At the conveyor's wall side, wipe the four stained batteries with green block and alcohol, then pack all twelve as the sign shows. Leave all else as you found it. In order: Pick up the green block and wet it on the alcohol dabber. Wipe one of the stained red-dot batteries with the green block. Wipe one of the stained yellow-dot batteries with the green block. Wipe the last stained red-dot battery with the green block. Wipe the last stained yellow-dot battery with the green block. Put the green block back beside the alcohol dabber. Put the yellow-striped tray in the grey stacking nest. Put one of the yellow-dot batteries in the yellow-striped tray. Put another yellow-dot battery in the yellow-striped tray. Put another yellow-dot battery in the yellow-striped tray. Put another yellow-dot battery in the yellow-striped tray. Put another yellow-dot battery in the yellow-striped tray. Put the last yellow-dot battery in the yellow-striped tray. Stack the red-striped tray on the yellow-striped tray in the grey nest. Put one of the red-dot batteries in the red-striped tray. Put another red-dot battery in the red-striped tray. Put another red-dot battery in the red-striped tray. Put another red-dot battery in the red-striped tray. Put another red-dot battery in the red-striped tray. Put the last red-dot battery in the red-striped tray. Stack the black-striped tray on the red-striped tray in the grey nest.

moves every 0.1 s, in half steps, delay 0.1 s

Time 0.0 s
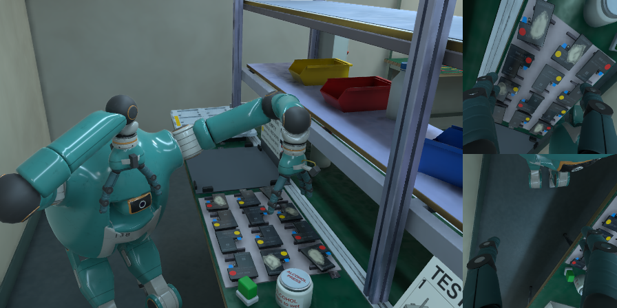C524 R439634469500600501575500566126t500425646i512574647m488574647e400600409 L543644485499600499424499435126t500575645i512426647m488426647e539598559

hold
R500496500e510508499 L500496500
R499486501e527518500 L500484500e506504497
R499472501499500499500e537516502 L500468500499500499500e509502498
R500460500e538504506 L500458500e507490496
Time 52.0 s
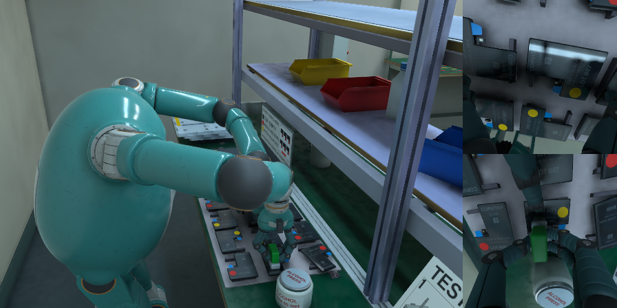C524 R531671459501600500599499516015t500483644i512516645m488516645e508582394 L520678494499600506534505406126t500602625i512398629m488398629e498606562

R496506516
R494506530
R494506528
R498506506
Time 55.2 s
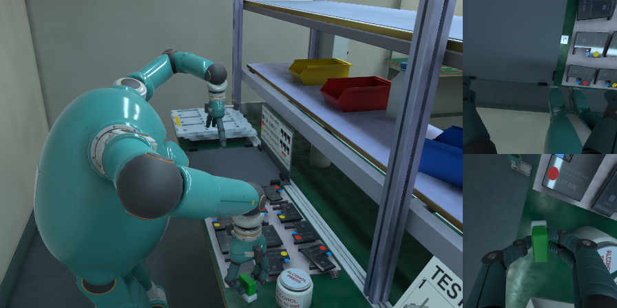C524 R513667427502600500582498557015t500484644i512516645m488516645e473572372 L489634580500600501526501403126t500602626i512398629m488398629e444578636

L471474580500502502500
L477478562500502502500
L484486540
L492494520
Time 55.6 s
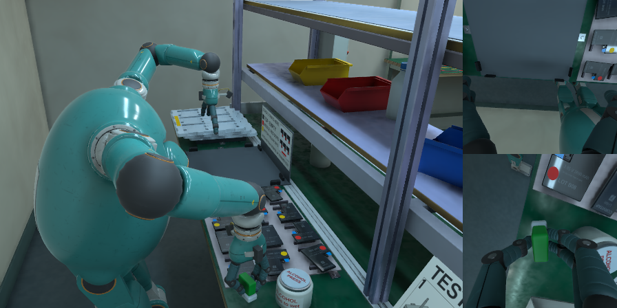C524 R513667427502600500582498557015t500484644i512516645m488516645e473572372 L484629596500600500524500403126t500602626i512398629m488398629e423573639

L498498506500500500500
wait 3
Rm500486494 Lt500497503i500504503m500504503
Lt500488511i500513510m500513510
Lt500479516i500522515m500522515
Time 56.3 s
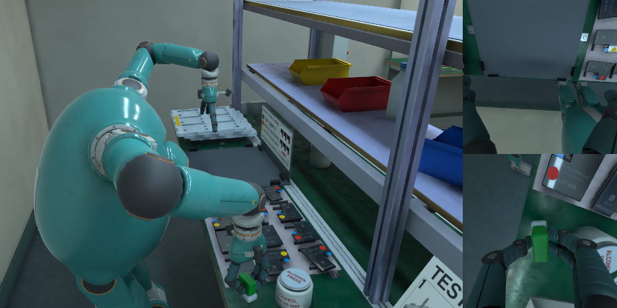C524 R513667427502600500582498557015t500484644i512516645m488516645e473572372 L483628597500600500523500403126t500602626i512398629m488398629e420572639

Lt500476516i500523514m500523514
Lt500483511i500518510m500518510
hold
hold
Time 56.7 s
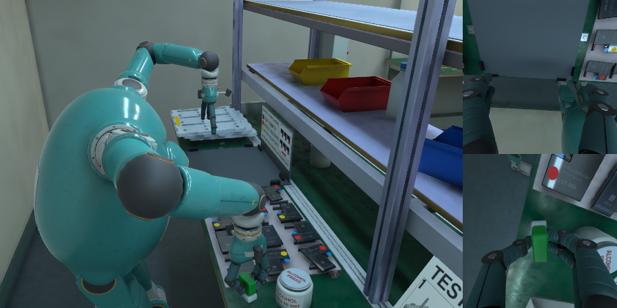C524 R513667427502600500582498557015t500484644i512516645m488516645e473572372 L483628597500600500524500403126t500579643i512421644m488421644e421572639

hold
R500516500
R500532500
R500534500
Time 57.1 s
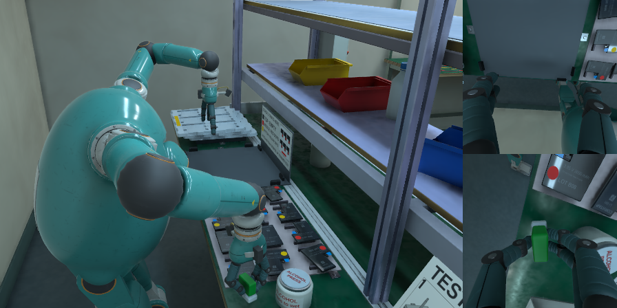C524 R513669427502600500582498557015t500484644i512516645m488516645e474573372 L483628597500600500524500403126t500575645i512426646m488426646e421572639

R500528500
R500522500
R500518500
hold
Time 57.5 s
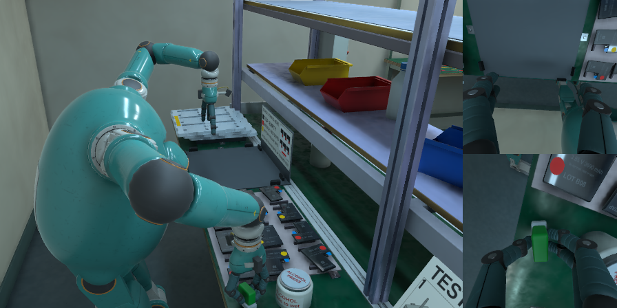C524 R513675427502600501582498557015t500484644i512516645m488516645e477575373 L483628597500600500523500403126t500575645i512426646m488426646e421572639

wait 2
R500502500
R500504500
R500504500
hold
